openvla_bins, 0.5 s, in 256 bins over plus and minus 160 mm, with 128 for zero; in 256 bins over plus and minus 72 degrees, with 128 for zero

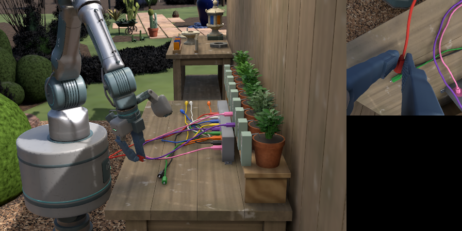R -104 124 1365, 19 88 45, 69 -44 58, 12. Base. Camera 610, -3 -95 -31

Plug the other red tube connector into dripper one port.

154 40 177 127 94 117 1 128 128 128
